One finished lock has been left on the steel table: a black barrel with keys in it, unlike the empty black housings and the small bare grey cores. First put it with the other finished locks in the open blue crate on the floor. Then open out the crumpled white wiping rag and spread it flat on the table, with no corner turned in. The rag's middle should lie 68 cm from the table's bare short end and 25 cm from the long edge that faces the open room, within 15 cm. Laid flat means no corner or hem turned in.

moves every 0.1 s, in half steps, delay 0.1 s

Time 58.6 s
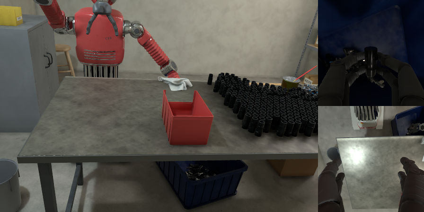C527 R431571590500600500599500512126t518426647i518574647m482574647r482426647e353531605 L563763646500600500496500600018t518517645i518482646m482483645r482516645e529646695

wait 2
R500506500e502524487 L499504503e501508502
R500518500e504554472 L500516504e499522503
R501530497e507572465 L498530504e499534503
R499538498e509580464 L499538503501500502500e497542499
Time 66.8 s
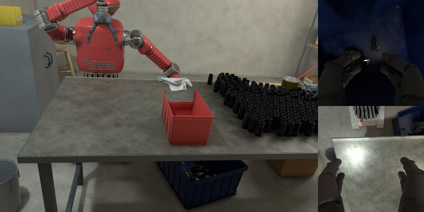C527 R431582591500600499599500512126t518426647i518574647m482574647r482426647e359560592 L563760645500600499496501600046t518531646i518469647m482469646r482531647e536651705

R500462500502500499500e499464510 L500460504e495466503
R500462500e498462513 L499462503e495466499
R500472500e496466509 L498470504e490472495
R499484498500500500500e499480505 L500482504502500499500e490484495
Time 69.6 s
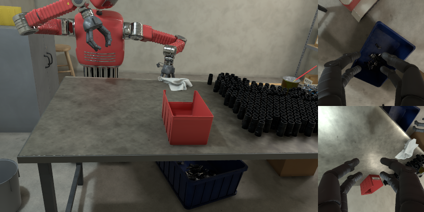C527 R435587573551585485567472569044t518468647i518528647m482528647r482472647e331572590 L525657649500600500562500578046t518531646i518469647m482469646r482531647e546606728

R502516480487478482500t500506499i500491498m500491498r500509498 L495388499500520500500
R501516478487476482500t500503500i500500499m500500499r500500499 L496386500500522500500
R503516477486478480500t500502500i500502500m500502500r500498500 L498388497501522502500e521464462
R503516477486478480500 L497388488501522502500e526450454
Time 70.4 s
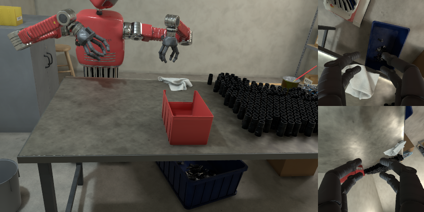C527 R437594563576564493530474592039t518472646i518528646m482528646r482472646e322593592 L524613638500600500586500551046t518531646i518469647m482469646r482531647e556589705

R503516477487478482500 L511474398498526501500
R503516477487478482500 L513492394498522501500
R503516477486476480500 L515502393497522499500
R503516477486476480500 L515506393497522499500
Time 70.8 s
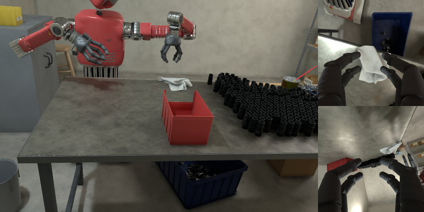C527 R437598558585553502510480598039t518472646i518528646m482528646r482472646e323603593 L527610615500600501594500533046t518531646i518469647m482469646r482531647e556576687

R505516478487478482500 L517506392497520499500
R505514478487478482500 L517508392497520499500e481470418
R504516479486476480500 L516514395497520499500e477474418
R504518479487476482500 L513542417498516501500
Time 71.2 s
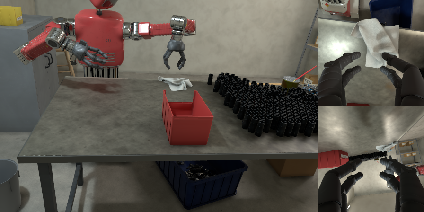C527 R438601554590542511493488599039t518472646i518528646m482528646r482472646e326609594 L530612594500600501598500520046t518531646i518469647m482469646r482531647e553569673

R504514479487478482500 L509566441497512499500
R504510484489482486500 L507572473e495504484
R502506487494488490500 L505560492
R500500496497494495500 L501530502
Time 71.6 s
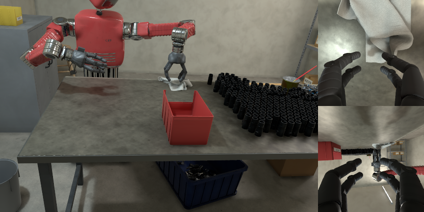C527 R439605549592532522477498597039t518472646i518528646m482528646r482472646e334615594 L531626583500600501599500513046t518531646i518469647m482469646r482531647e550568663

hold
L501498502
hold
hold
hold
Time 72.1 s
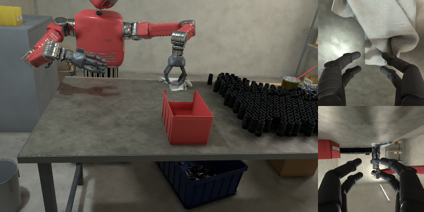C527 R439605549592531524475499597039t518472646i518528646m482528646r482472646e335615594 L532629583500600500599500513046t518531646i518469647m482469646r482531647e550569663

hold
L500496504
hold
hold
hold
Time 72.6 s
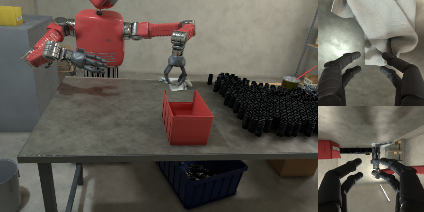C527 R439605549592531524475499597039t518472646i518528646m482528646r482472646e335615594 L532629583500600500599500513046t518531646i518469647m482469646r482531647e551569663

L500510500t500499501i500502500m500501501r500498500
L500524500t500496501i500505500m500504501r500495500
L498530501t500495500i500505500r500495500
L498528501t500494500i500505500m500505500r500495500
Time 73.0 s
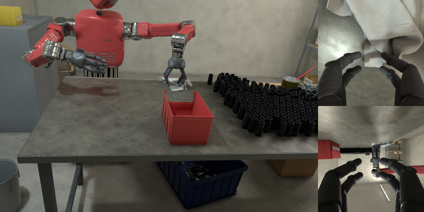C527 R439605549592531524475499597039t518472646i518528646m482528646r482472646e335615594 L532634583500600500599500513039t518528647i518473647m482471647r482527647e551570663

L499522503t500494500i500505500m500506500r500495500e498496497
L499514503t500494500i500505500m500506500r500495500e497488499
L501504502t500494500i500505500m500506500r500495500e498494497
L500504500t500494500i500505500m500506500r500495500
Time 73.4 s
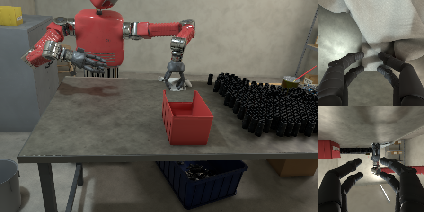C527 R439605549592531523475500597039t518472646i518528646m482528646r482472646e335615594 L532637583500600500599500513028t518522647i518477647m482477647r482522647e550569663

Lt500495500i500505500m500506500r500495500
L499504503t500495500i500505500m500506500r500495500
L499504503t500496500i500505500m500506500r500495500
Lt500496501i500505500m500506500r500495500
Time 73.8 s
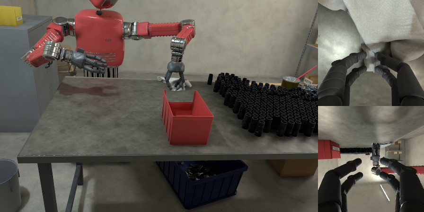C527 R439605549592531524475499597039t518472646i518528646m482528646r482472646e335615594 L532637583500600500599500513014t518513646i518484647m482485647r482516646e550569662

Lt500496501i500505500m500506500r500495500
Lt500496501i500505500m500506500r500495500
Lt500496500i500505500m500506499r500495500
Lt500496500i500506500m500506499r500495500
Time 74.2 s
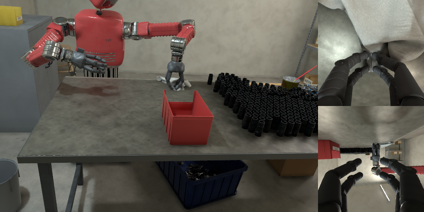C527 R439605549592531524475499597039t518472646i518528646m482528646r482472646e335615594 L532637583500600500599500513002t518507646i518489647m482491647r482510647e550569662

Lt500496501i500506500m500506500r500495500
Lt500496501i500506500r500495500
Lt500501500i500507499m500507499r500494499
L499504503i500503498r500493499
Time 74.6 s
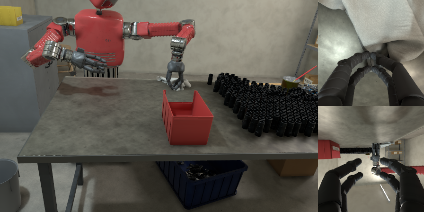C527 R439605549592531523475500597039t518472646i518528646m482528646r482472646e335615594 L532637583500600500599500513000t518506648i518491649m482493648r482509648e550569662

L499494503t500498499i500505498m500505498r500496498
L498480501t500483492i500523488m500523487r500477488
L496464500t500471483i500539473m500540471r500460472
L492452498t500464473i500547458m500549454r500451456
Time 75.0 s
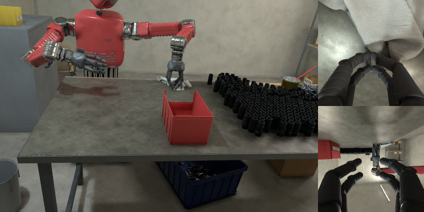C527 R439605549592531524475499597039t518472646i518528646m482528646r482472646e335615594 L531634583500600500599500513000t518505647i518494647m482494648r482508648e550568663

L488448496m500549455r500451457
L487450494t500466474m500546457r500454459
L491468496i500547459m500546458r500454460
hold
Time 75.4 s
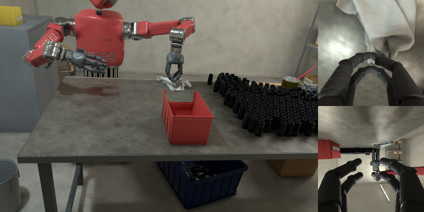C527 R439605549592531524475499597039t518472646i518528646m482528646r482472646e335615594 L529624582500600500599500513000t518503646i518494647m482496646r482505646e549564662

L499498503t500470479i500543466m500541466r500458467
L499498503t500471479r500459467
Lt500475484i500537473m500536473r500464474
Lt500480487i500531479m500529479r500471480
Lt500486491i500523486m500522486r500478486
Lt500492494i500515491m500514491r500486491
Lt500497497i500507496m500506496r500494496
L492494510500506500500t500500498i500503498m500502497r500498498
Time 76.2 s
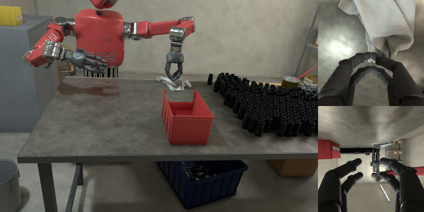C527 R439605549592531524475499597039t518472646i518528646m482528646r482472646e335615594 L529624582500600500599500513000t518505645i518494646m482495646r482506646e549564662

L481490523500514500500t500511500i500491500m500490500r500509500
L472488535500520500500t500521501i500479501m500478501r500520501
L466488544500524500500t500521501i500477501m500476501r500522501
L461490547500526500500i500484501m500484501r500516501e512512528
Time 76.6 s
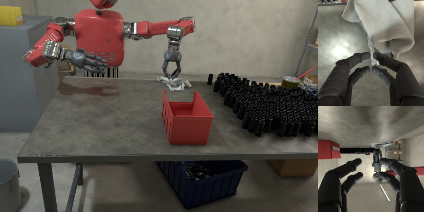C527 R439605549592531524475499597039t518472646i518528646m482528646r482472646e335615594 L524622587500600500600500501022t518520646i518482646m482482646r482518646e550564666

L459494548500526500500t500504500i500493500r500507500
L461500547501526502500i500499500m500499500r500501500
L462506549501526502500t500499500
L462512549500526500500t500499500i500501500m500501500
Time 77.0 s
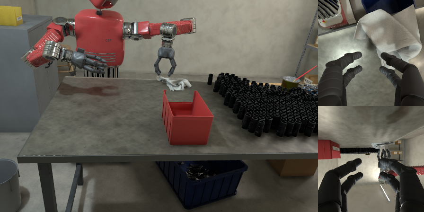C527 R439605549592531524475499597039t518472646i518528646m482528646r482472646e335615594 L515622597500600500598500481040t518528646i518472647m482472647r482528646e552567671

L462516546500526500500t500499500r500499500
L467516538501522502500i500501500m500501500
L475512529501516502500t500499500m500501500r500499500
L485506518500510500500i500501500m500501500
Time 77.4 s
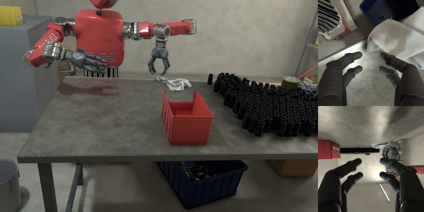C527 R439605549592531524475499597039t518472646i518528646m482528646r482472646e335615594 L508626606500600500593500464038t518527646i518473647m482472647r482528646e554569675

L494500509i500501500m500502500r500498500
Lm500501500r500499500
hold
Lt500501500
L500506500t500497500i500504500m500504500r500497500
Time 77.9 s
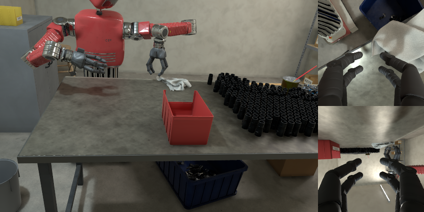C527 R439605549592531524475499597039t518472646i518528646m482528646r482472646e335615594 L506627608500600500592500461037t518527646i518474647m482474647r482526646e554569675

L500520500t500496500i500505500m500505500r500496500
L501528502i500505500m500505500r500496500
L501530502t500496500i500505500m500505500r500496500
L500524500t500496500i500505500m500505500r500496500
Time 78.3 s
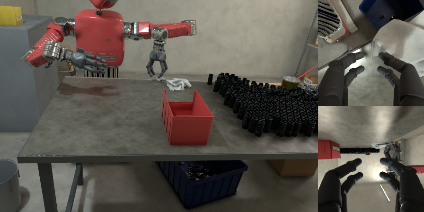C527 R439605549592531524475499597039t518472646i518528646m482528646r482472646e335615594 L506632607500600500592500461029t518523646i518478647m482478647r482523646e554570675

L498516501i500505500m500505500r500496500
L499510503t500496500i500505500m500505500r500496500
Lt500496501i500505500m500505500r500496501
Li500505500m500505500r500496501
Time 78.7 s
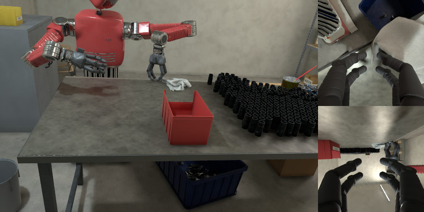C527 R439605549592531523475499597039t518472646i518528646m482528646r482472646e335615594 L506636607500600500592500462018t518518646i518484647m482484647r482518646e554571674

Lt500496500i500505500m500505500r500495500
Lt500495500i500506500m500505500r500494500
Lt500495500i500506500m500505500r500494500
Lt500495500i500506500m500505500r500494500
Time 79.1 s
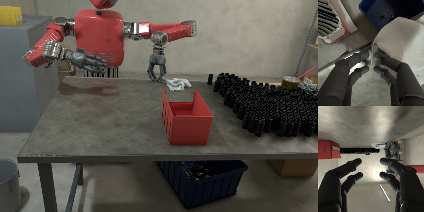C527 R439605549592531523475499597039t518472646i518528646m482528646r482472646e335615594 L506636607500600500592500461009t518514647i518489647m482489647r482513647e554571674

Lt500495500i500505500m500505500r500494500
Lt500495500m500504500r500494500
Lt500494500i500506500m500506500r500494500
L500492500t500493499i500507499m500506499r500493499
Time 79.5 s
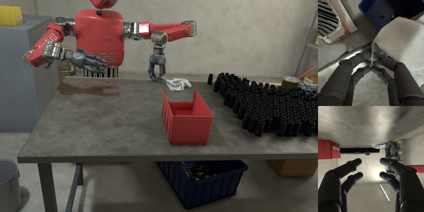C527 R439605549592531524475499597039t518472646i518528646m482528646r482472646e335615594 L506636607500600500592500461000t518509648i518493648m482494647r482507648e554571674

L500482500t500494499i500504499e499500498
L499472498t500481490i500526485m500524486r500475486e498498497
Re497494499 L500466496t500468480i500543468m500541470r500458469e499494494
L498460489t500460470i500552453m500549455r500450454
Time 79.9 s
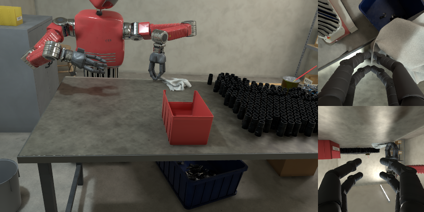C527 R439605549592531524475499597039t518472646i518528646m482528646r482472646e335615594 L506632607500600500592500461000t518508648i518493649m482495648r482505648e554570674

L498458485
L497458476m500548456r500451455
L499456468
L498466478
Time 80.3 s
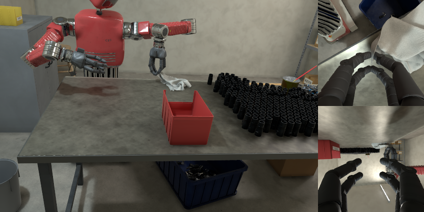C527 R439605549592531523475499597039t518472646i518528646m482528646r482472646e335614594 L506623602500600500592500461000t519507648i518494648m482496647r482505648e552565670

L499482491
hold
Li500550455
hold
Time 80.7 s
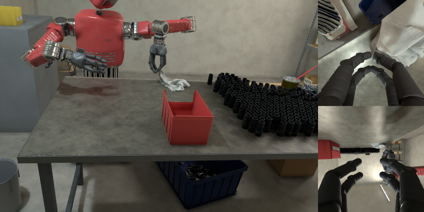C527 R439605549592531524475499597039t518472646i518528646m482528646r482472646e335614594 L506620600500600500592500461000t519507648i518494648m482496647r482505648e551564669

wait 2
L497492499500502500500
L493464492500506500500
L488434484497510499500
L483412475495512499500e480464475
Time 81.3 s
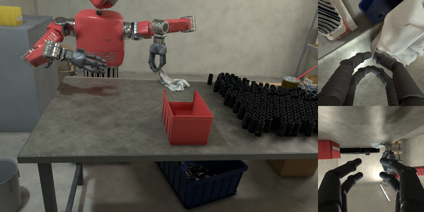C527 R439605549592531524475499597039t518472646i518528646m482528646r482472646e335614594 L505615598500600500591500459000t519507648i518494648m482496647r482505648e550560667

L481402472495514499500e476460472
L480400470496514498500e472456470
L478400471495514499500
L475400466495516499500
